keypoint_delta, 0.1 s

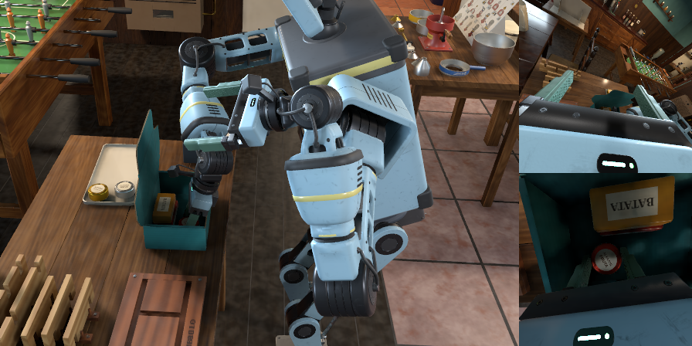R -147 970 1111, -35 94 -3, -11 -1 99, 52. L -78 485 830, -90 31 31, 20 -34 92, 110. Base. Camera 1002, 3 59 81, 100 -4 0

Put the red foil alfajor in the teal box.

R500500500502500481498500519 L500500500
